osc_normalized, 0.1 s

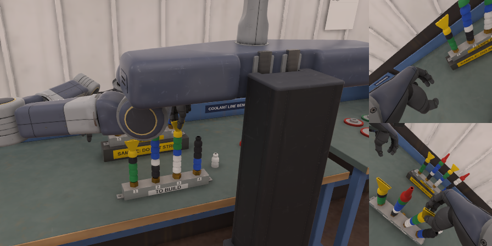R 424 16 1104, 3 2 -100, 99 15 3, 5, tips 16 35 124, 27 55 124, 7 55 125, -10 43 56, -22 42 51. L 540 311 1052, 0 0 -100, -99 -15 0, 39, tips 15 -20 124, 24 -73 125, 6 -74 125, -10 -41 66, -21 -39 60. Base. Camera -546 363 1555, 86 -33 -40, -35 -94 2

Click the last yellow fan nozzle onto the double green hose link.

[-0.002, -0.001, -0.007, 0.000, 0.000, 0.000, 1.00, 0.000, 0.000, 0.000, 0.000, 0.000, 0.000, 0.000, 0.000, 0.000, 0.000, 0.000, 0.000, 0.000, 0.000, 0.000, 0.000, 0.000, 0.000, 0.000, 0.000, 0.000, 0.18, 0.000, 0.000, 0.000, 0.000, 0.000, 0.000, 0.000, 0.000, 0.000, 0.000, 0.000, 0.000, 0.000, 0.000, 0.000, 0.000, 0.000, 0.000]
